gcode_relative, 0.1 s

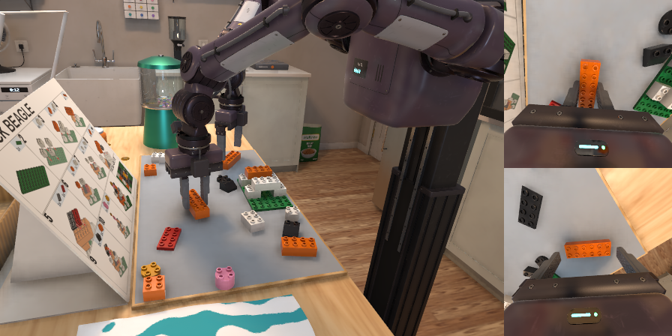R 411 -207 54, 0 0 -100, -57 -82 0, 108. L 541 38 33, 0 0 -100, -98 -21 0, 30. Base. Camera 614 698 410, -26 -87 -41, -96 27 5

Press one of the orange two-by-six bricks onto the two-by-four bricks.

T2 G91 G1 X-20.5 Y-6.2 Z11.1 A0.0 B0.0 C-1.0 S0.2
